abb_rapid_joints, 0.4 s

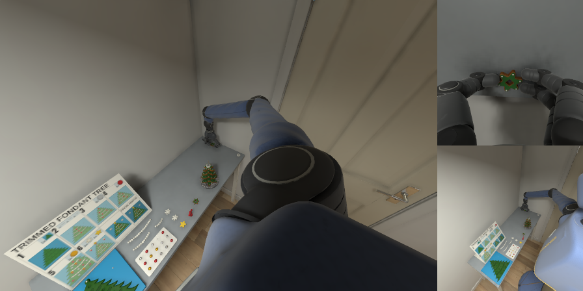R joints 60 64 -84 59 -63 -9 83, 702 -842 4, 2 -15 -99, 100 3 1, 38, tips 0 -31 159, 15 29 158, -15 30 160. Torso joints 898. Base. Head -55 43. Camera 103 -79 899, 42 -60 -68, -82 -57 0
MoveAbsJ [59.8,64.3,-84.3,59.5,-62.8,-8.8,82.6], vmax, fine, tool0;
g_MoveTo 37.7;
Set_thumb [0.0,-31.2,158.5];
Set_index [15.2,28.5,158.5];
Set_middle [-15.2,29.5,160.4];
Set_torso [897.9];
Set_base [0.0,0.0,0.0];
Set_head [-55.3,42.6];

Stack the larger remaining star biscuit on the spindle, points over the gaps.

MoveAbsJ [59.7,64.1,-84.4,59.2,-62.8,-8.9,82.5], vmax, fine, tool0;
g_MoveTo 21.9;
Set_thumb [0.0,-29.5,158.9];
Set_index [15.2,15.2,159.9];
Set_middle [-15.2,26.3,159.9];
Set_base [0.0,-0.1,0.0];
